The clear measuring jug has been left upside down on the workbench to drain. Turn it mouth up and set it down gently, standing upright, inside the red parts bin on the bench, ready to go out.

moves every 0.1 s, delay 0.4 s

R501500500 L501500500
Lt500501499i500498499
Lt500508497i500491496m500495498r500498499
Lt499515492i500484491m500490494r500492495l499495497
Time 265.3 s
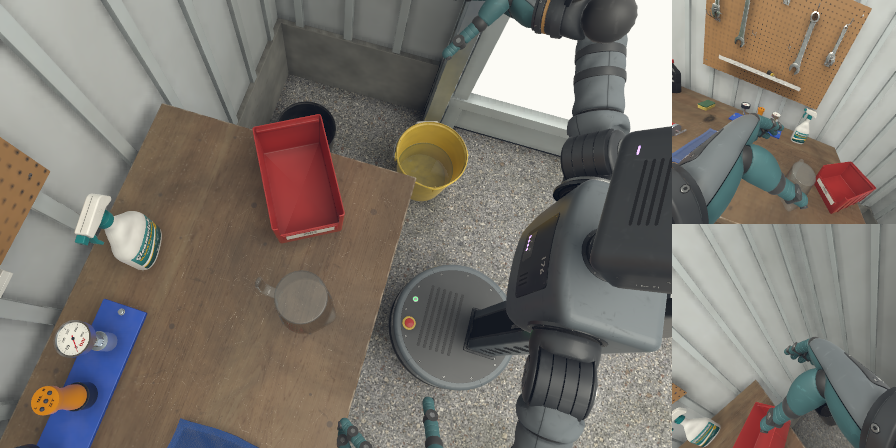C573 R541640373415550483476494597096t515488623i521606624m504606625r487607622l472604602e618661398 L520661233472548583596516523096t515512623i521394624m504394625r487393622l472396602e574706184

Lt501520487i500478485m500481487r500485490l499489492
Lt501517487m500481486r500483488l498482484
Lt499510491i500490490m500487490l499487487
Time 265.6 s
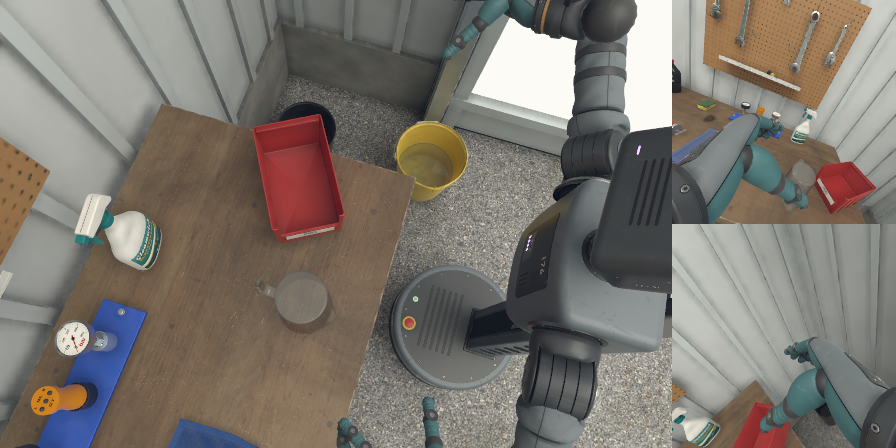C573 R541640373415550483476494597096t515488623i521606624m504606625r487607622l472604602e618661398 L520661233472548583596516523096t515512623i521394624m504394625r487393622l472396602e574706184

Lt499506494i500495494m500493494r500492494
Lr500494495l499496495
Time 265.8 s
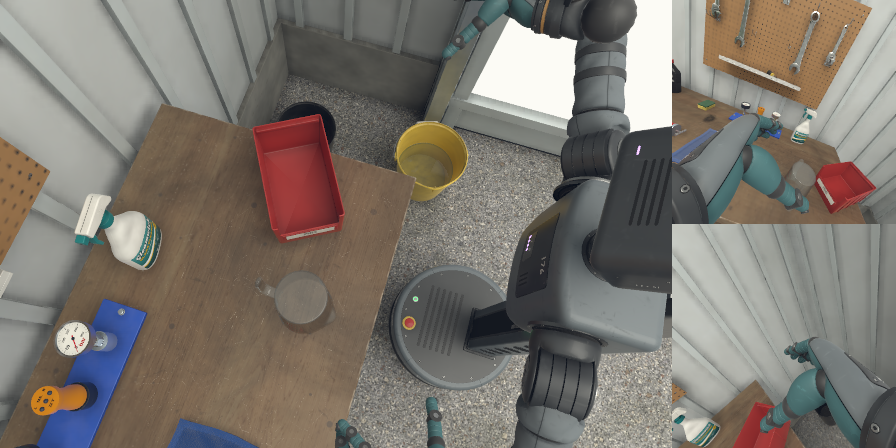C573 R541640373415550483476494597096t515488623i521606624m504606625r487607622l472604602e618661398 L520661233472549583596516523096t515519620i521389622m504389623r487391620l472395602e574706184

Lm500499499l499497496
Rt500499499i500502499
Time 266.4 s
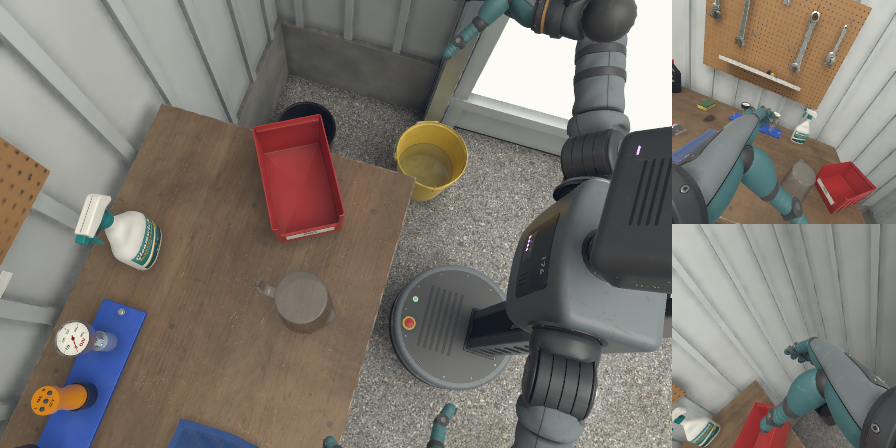C573 R541640373415550483476494597096t515488623i521606624m504606625r487607622l472604602e618661398 L520661233472549583596516523096t515536607i521370607m504369608r487370605l470378587e574706184

Rt500491491i500510489m500513490l499513487
Rt501496495r500508493
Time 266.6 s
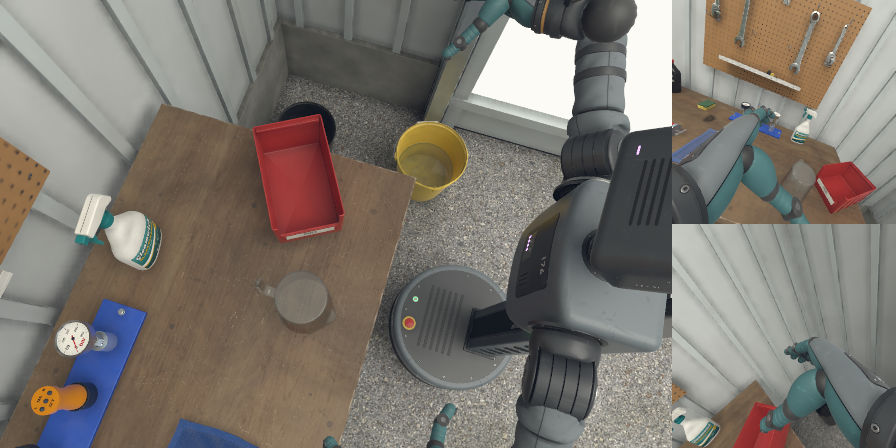C573 R541640373415550483476494597096t515488623i521606624m504606625r487607622l472604602e618661398 L520661233472549583596516523096t515536607i521370607m504369608r487369605l470379588e574706184

Rm500502498r500506495l499504495
Rl499504496
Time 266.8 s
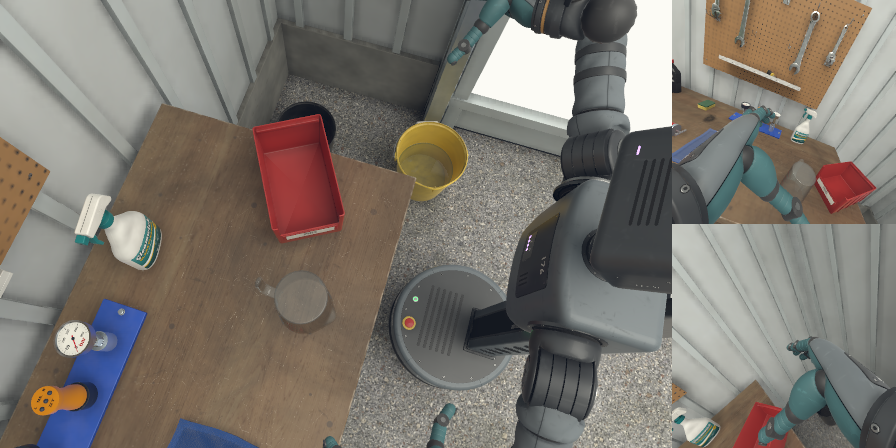C573 R541640373415550483476494597096t514477618i521615620m504615621r487613619l471607601e618661398 L520661233472549583596516523096t515536607i521370607m504370608r487369605l470377586e574706184

L498505502500501500500
Rl499503496 L492514507501502499500
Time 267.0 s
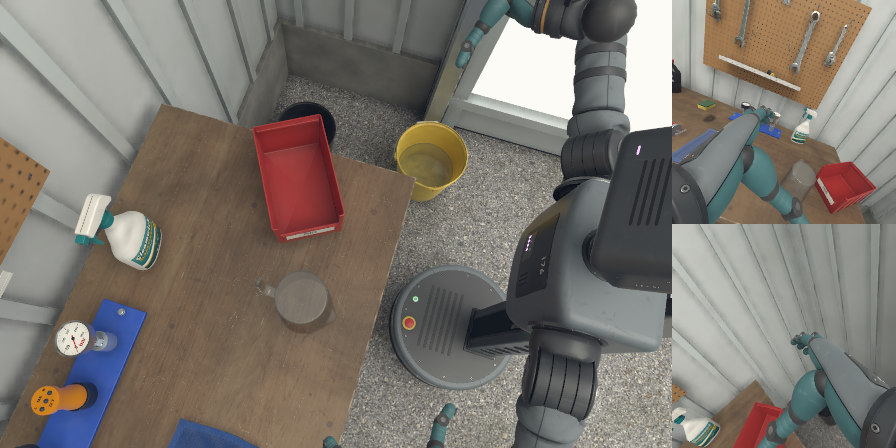C573 R541640373415550483476494597096t514466610i521625611m504626611r487623611l470619591e618661398 L520661233472549583596516523096t515536607i521370607m504370608r487369605l470377586e574706184

L484524510502502498500
Rl500501499 L478531512502503497500
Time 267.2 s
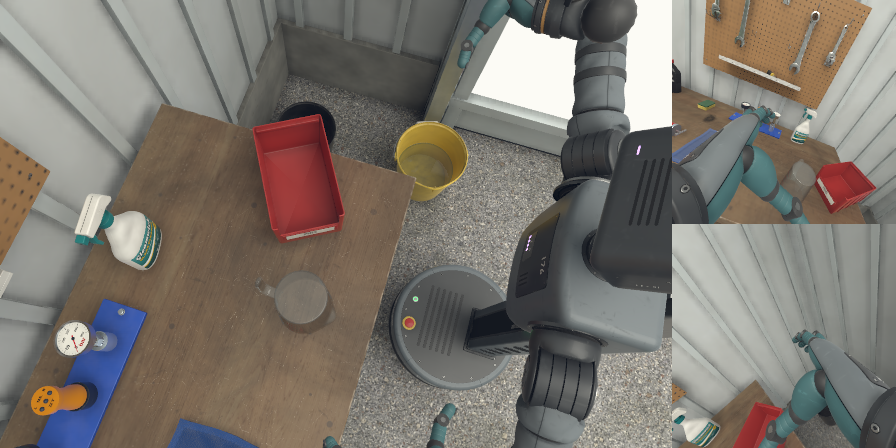C573 R541640373415550483476494597096t515464607i521629607m504630608r487629606l471621589e618661398 L520661233472549583596516523096t515536607i521370607m504370608r487369605l470377586e574706184

L474536513502504497500
L472538512502503498500
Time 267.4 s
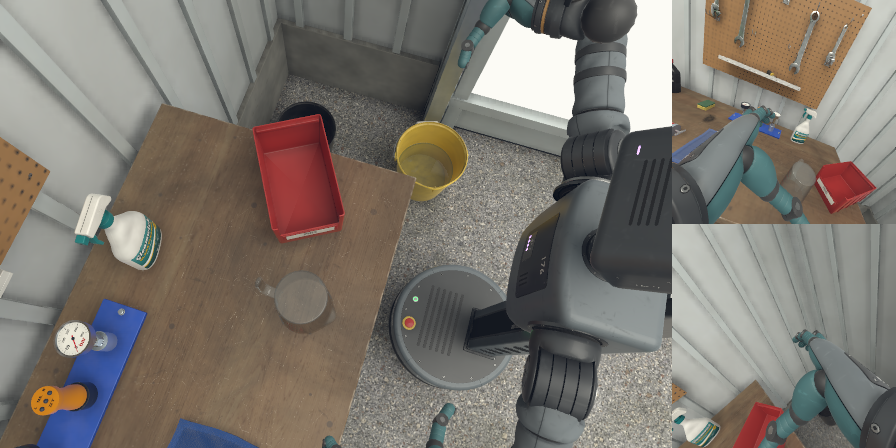C573 R541640373415550483476494597096t515464606i521629607m504630608r487631605l470624585e618661398 L519662234473549583596516522096t515536607i521370607m504370608r487369605l470377586e574706184

L472539512502503497500
L472539513502504497500
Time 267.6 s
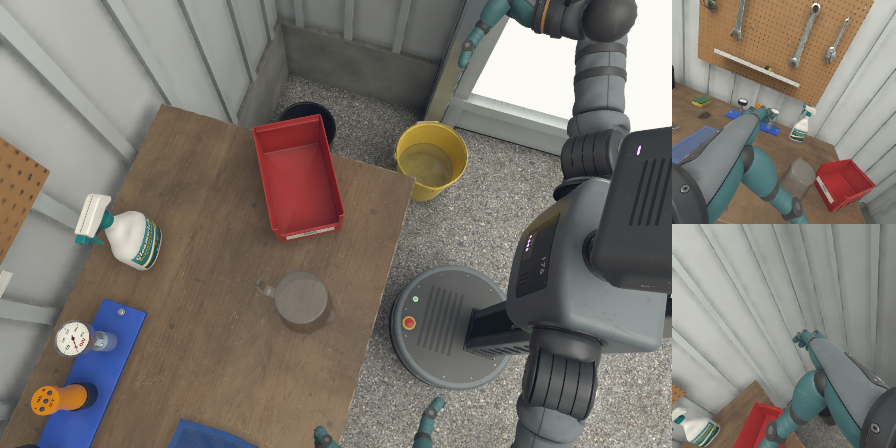C573 R541640373415550483476494597096t515464606i521629607m504630608r487631605l469625583e618661398 L516667236475548584597514521096t515536607i521370607m504370608r487369605l470377586e575709186

L472540515502504497500
L474539517502503497500
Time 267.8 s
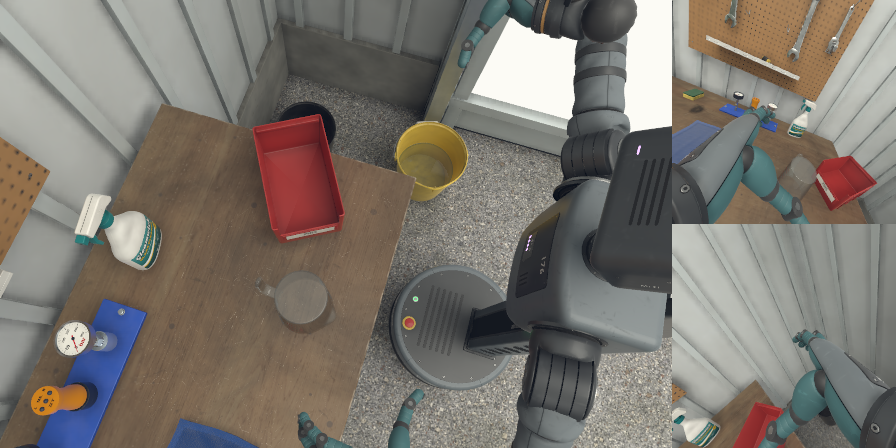C573 R541640373415550483476494597096t515464606i521629607m504630608r487631605l469625583e618661398 L510675239479547586598511517096t515536607i521370607m504370608r487369605l470377586e577713188

L477537520502503497500
L481534523502503497500
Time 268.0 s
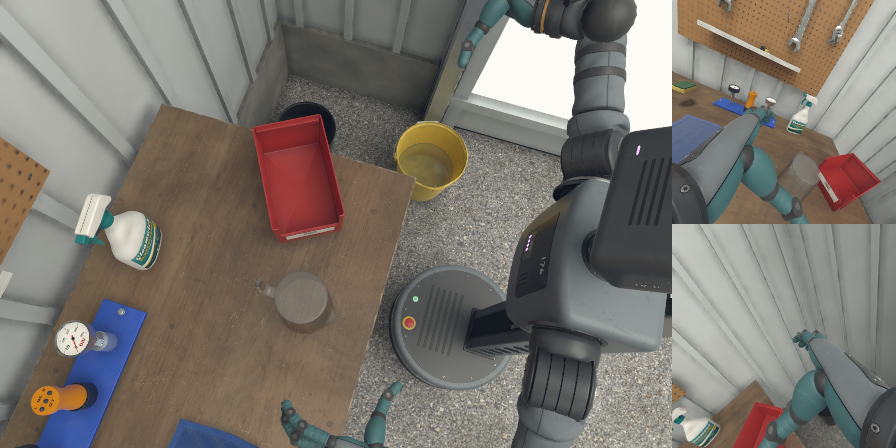C573 R541640373415550483476494597096t515464606i521629607m504630608r487631605l469625583e618661398 L503684242483546587599509515096t515536607i521370607m504370608r487369605l470377586e578715189

L487528523501503498500
L493521521501503498500
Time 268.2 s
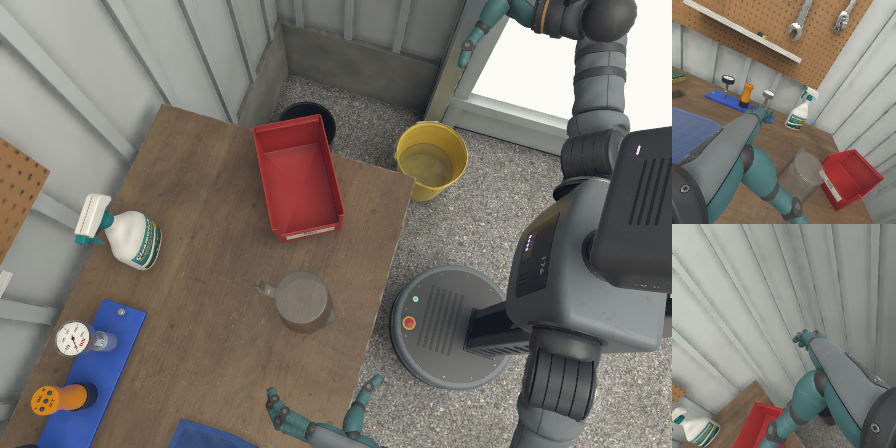C573 R541640373415550483476494597096t515464606i521629607m504630608r487631605l469625583e618661398 L497693245487545588599506511096t515536607i521370607m504370608r487369605l470377586e577716190

L498512514
hold
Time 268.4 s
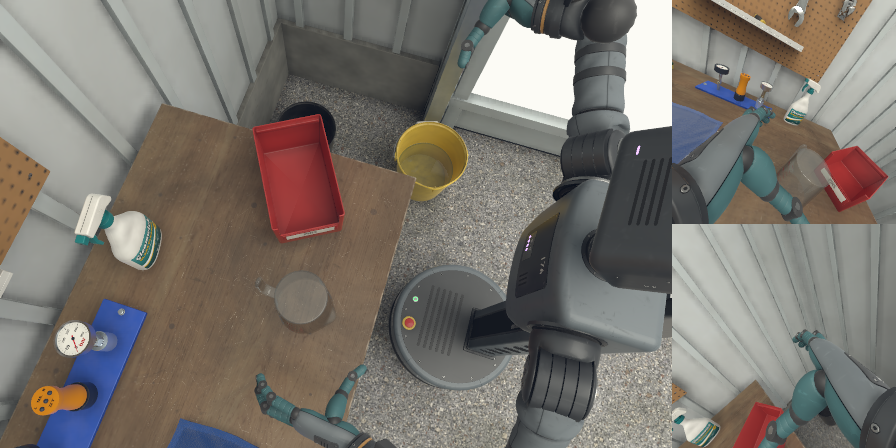C573 R541640373415550483476494597096t515464606i521629607m504630608r487631605l469625583e618661398 L492701250491543590600503508096t515536607i521370607m504370608r487369605l470377586e575717192

L501500500
hold
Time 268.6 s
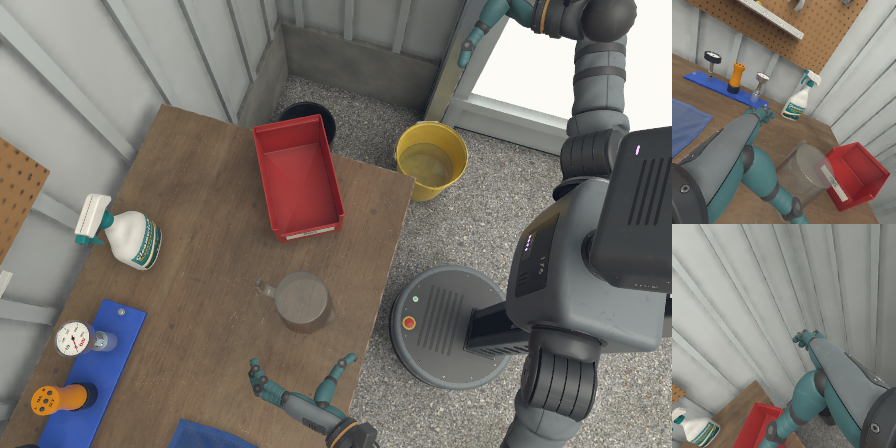C573 R541640373415550483476494597096t515464606i521629607m504630608r487631605l469625583e618661398 L489707254494543590600502506096t515536607i521370607m504370608r487369605l470377586e573719193

hold
hold
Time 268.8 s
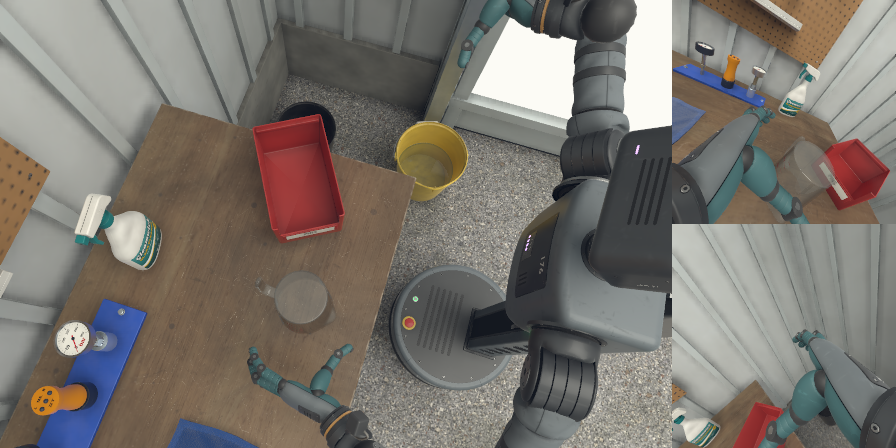C573 R541640373415550483476494597096t515464606i521629607m504630608r487631605l469625583e618661398 L488711259496542591600500504096t515536607i521370607m504370608r487369605l470377586e571719194

hold
L502498499
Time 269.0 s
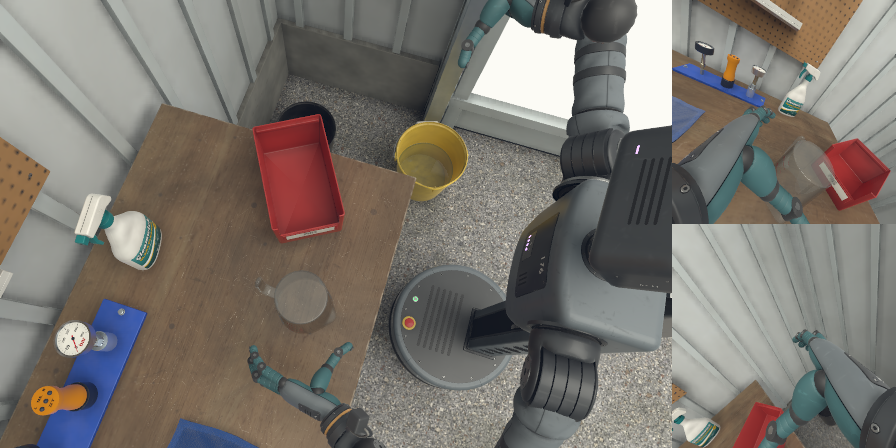C573 R541640373415550483476494597096t515464606i521629607m504630608r487631605l469625583e618661398 L488711259496542591600500504096t515536607i521370607m504370608r487369605l470377586e571719194

hold
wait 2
L501508511t500497503i500503503m500504503r500503503l502504505
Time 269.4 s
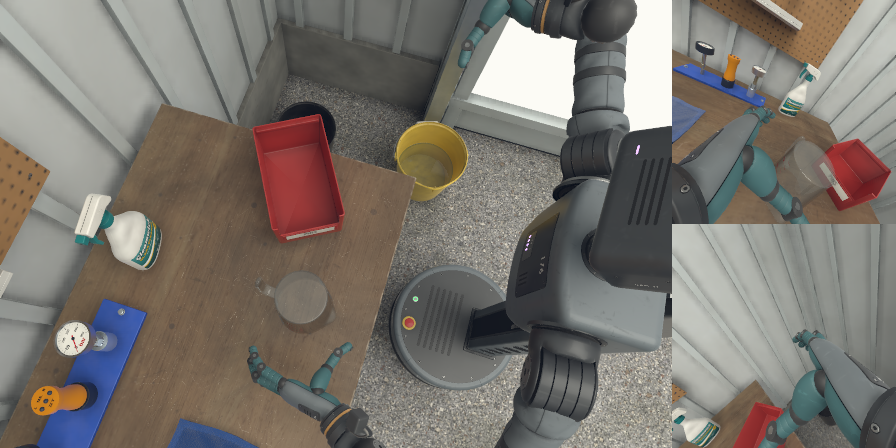C573 R541640373415550483476494597096t515464606i521629607m504630608r487631605l469625583e618661398 L488711259496542591600500504096t515536607i521370607m504370608r487369605l470377586e571719194

L501516523t500491508i500509508m500509508r500509508l502509509
L500519530501500500500t500488509i500512510m500512510r500512510l502512511
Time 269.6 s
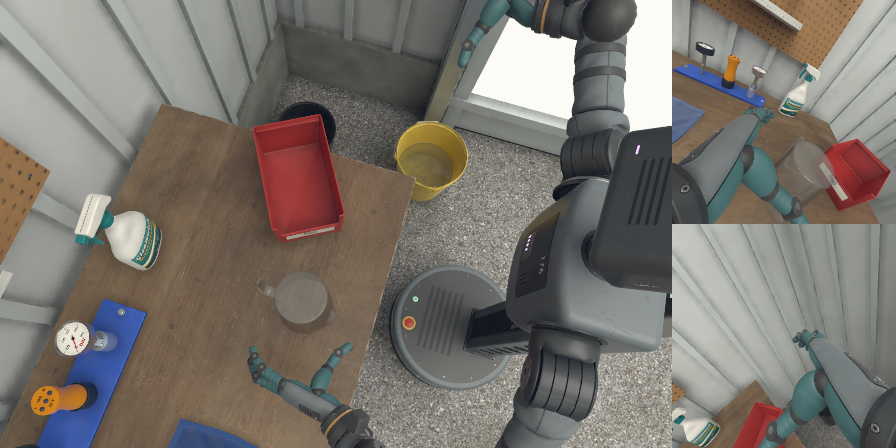C573 R541640373415550483476494597096t515464606i521629607m504630608r487631605l469625583e618661398 L488711259496542591600500504096t515536607i521370607m504370608r487369605l470377586e571719194

L500520532t500489507i500513509m500512509r500513509l500512510
L501518529t500492504i500513508m500513508r500513508l500511507
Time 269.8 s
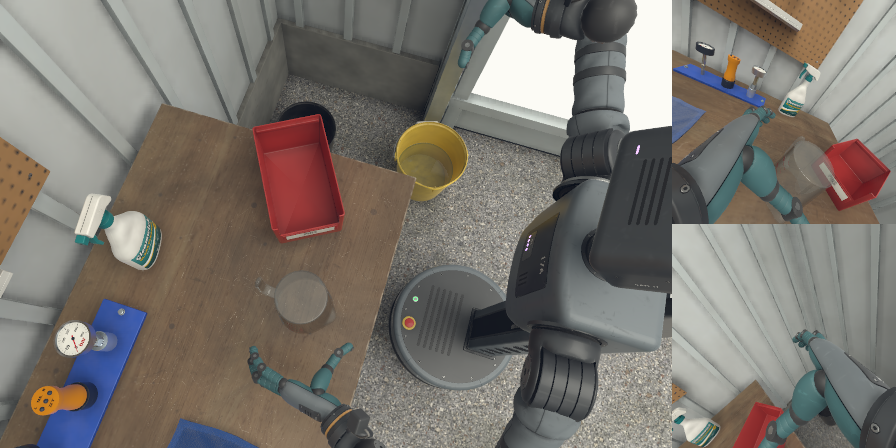C573 R541640373415550483476494597096t515464606i521629607m504630608r487631605l469625583e618661398 L488711259496542591600500505096t515536607i521370607m504370608r487369605l470377586e571719194

L501515523t500495503i500512508m500513507r500513507l500511506
R502499499 L501510514t500497502i500510506m500512505r500511505l500509505
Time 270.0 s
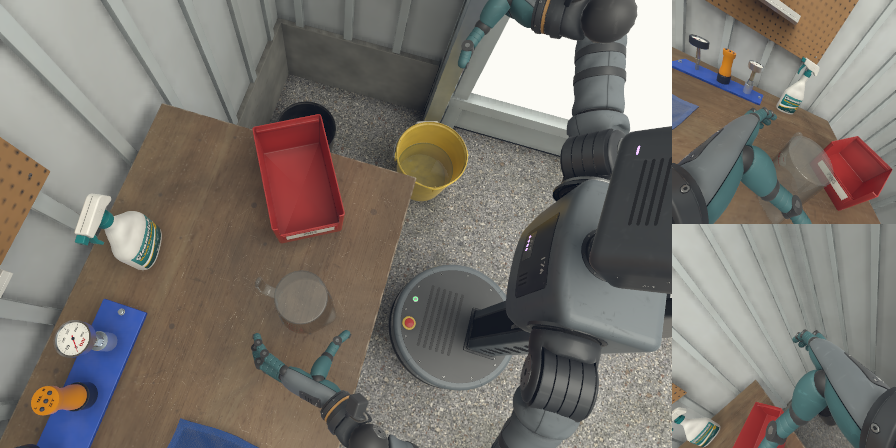C573 R541640373415550483476494597096t515464606i521629607m504630608r487631605l469625583e618661398 L488716266496542591600500504096t515531612i521375612m504375613r487375610l472385594e571721196

L501506508t500496502i500511504m500512502r500511502l500504502
Lt500494504i500501500m500511501r500511501
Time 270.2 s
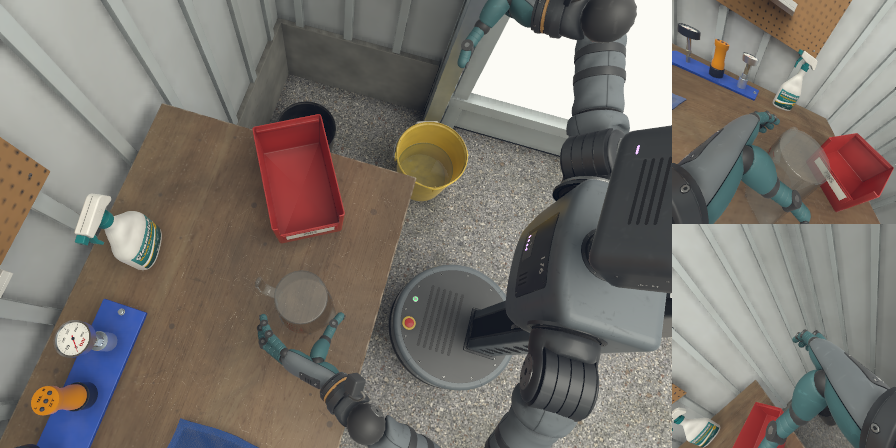C573 R541640373415550483476494597096t515464606i521629607m504630608r487631605l469625583e618661398 L487719271496542591600500504096t515525615i521382617m504381618r487381614l472391599e569724199

Lt500492504i500497499m500511500r500511500l500503501
Lt500495502i500505501m500501500r500505500
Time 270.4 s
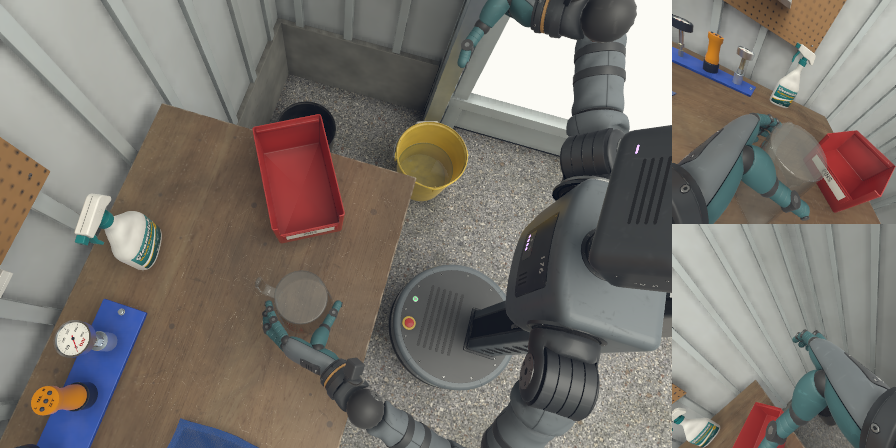C573 R541640373415550483476494597096t515464606i521629607m504630608r487631605l469625583e618661398 L487722277496541591600500504096t515521617i521389621m504389623r487389619l472398603e569727203

Lt500485503i500515504m500504501r500502500l499498499
Lt499474504i499522504m500508501r500505501
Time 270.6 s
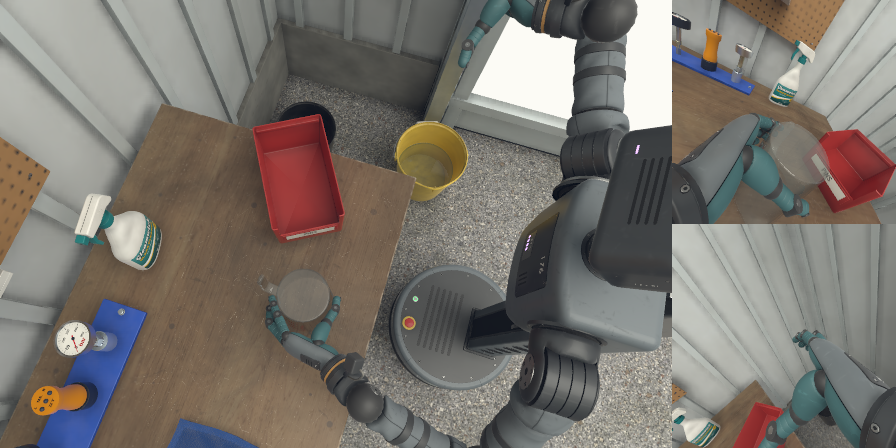C573 R541640373415550483476494597096t515464606i521629607m504630608r487631605l469625583e618661398 L487724279496541591600500504096t515518619i521397625m504399625r487398621l472403606e569728204

Lt498471504i499518503m500512501r501507501
Lt498473503i499519503
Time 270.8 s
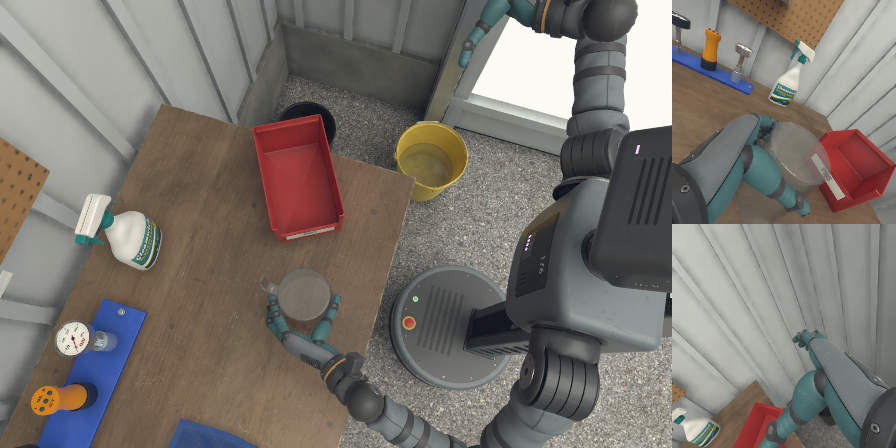C573 R541640373415550483476494597096t515464606i521629607m504630608r487631605l469625583e618661398 L488724279496541591600500504096t516519620i521393623m504400625r487402621l473407608e568728204

L501500500t497474503
hold
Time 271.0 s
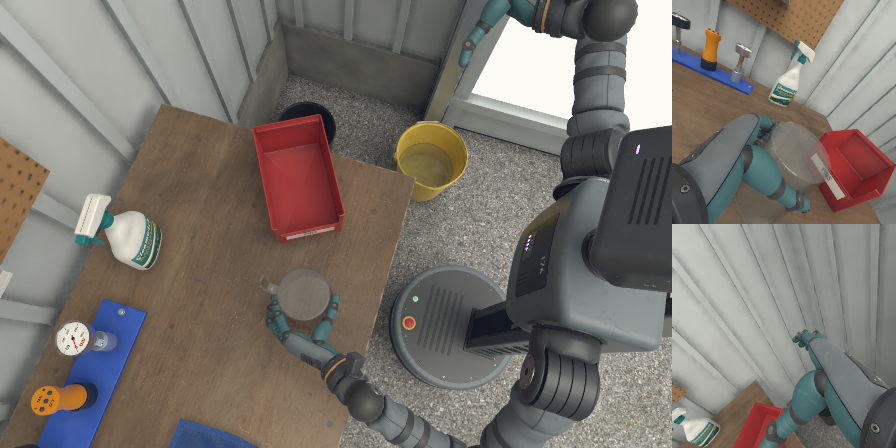C573 R541640373415550483476494597096t515464606i521629607m504630608r487631605l469625583e618661398 L488724279496541591600500504096t516516621i521399625m504399625r487401621l473408608e568728204

hold
hold
R498502495497501500500 L500491499
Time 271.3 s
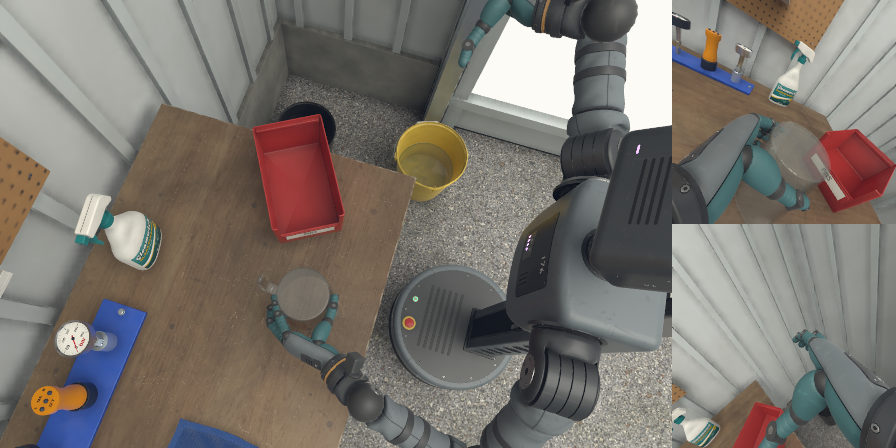C573 R541640373415550483476494597096t515464606i521629607m504630608r487631605l469625583e618661398 L488724279496542591600500504096t517514622i521399625m504399625r487401621l473408608e568728204

R495506491494501499500 L500481499t495475503i500519503
R492509487491502498500 L500470500501500498500
R490510484489502498500 L499464501502499496500
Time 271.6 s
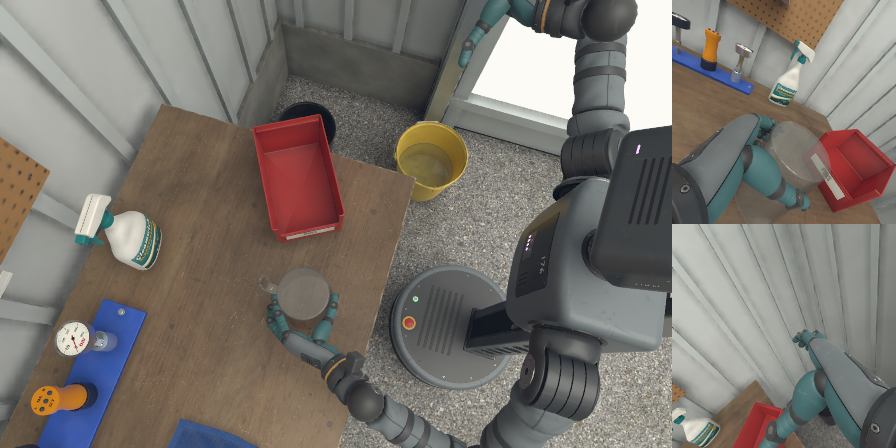C573 R541640373415550483476494597096t515464606i521629607m504630608r487631605l469625583e618661398 L488724279496542591600500504096t517514622i521399625m504399625r487401621l473407608e568728204

R488512482488502498500 L497466500505497492500
R487513480487503498500 L496472500507496488500
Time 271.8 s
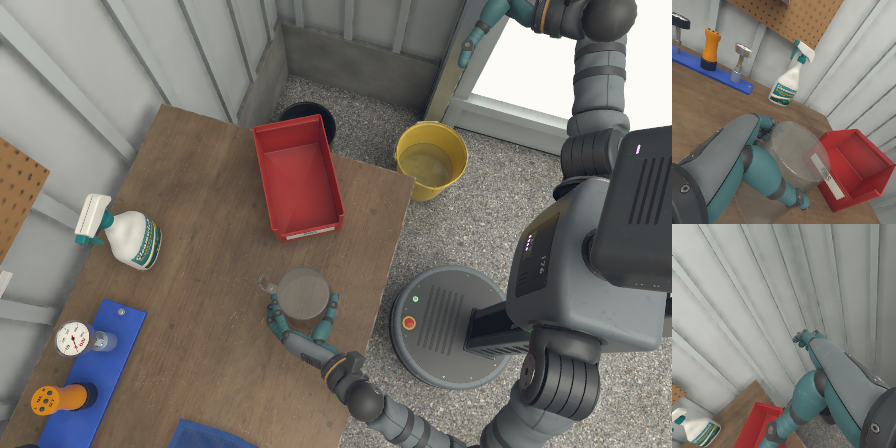C573 R541641372415549482477496597096t515464606i521629607m504630608r487631605l469625583e617661398 L488723279496542591600500504096t517514622i521398625m504399625r487400621l473407608e568728204

R487514479487503498500 L496479500508496486500
R486515479486503498500 L495485500509496485500t496476502m501513500
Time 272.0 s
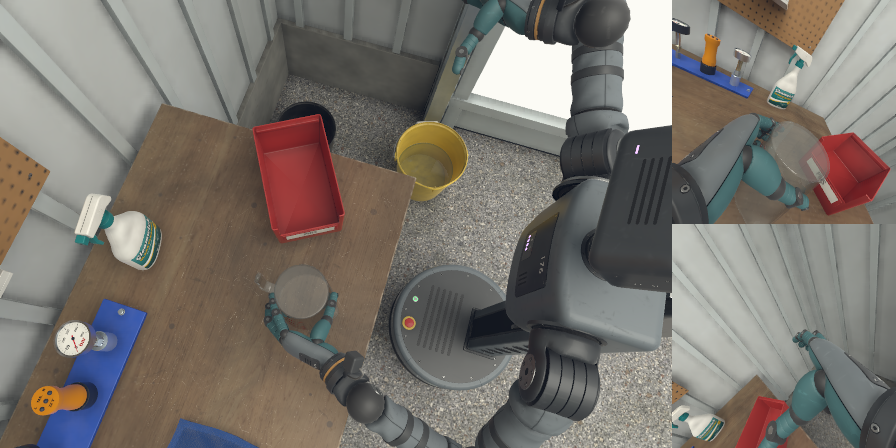C573 R539642370415550481478500597096t515464606i521629607m504630608r487631605l469625583e615659397 L487719279496542591600499504096t516514622i521398625m503399626r487400621l473407608e565726204

R486515478486503498500 L496489500509496485500
R486515478486503498500 L496490500508496486500
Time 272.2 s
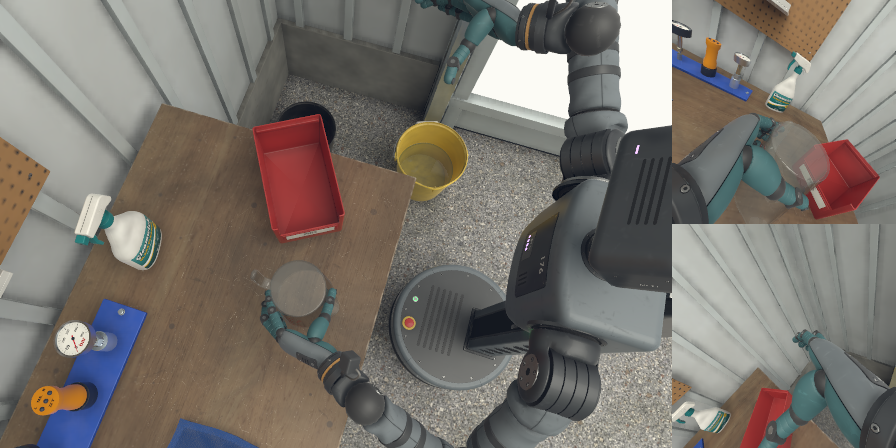C573 R536645366416549477480512597096t515464606i521629607m504630608r487631605l469625583e611657397 L486709280497539592600493507096t515514622i521398625m504399626r487400621l473407608e560724204

R486515479487503498500 L496491501508496486500
R486516479487503498500 L497492501508496486500t495478502i500521503m501515500r501510502
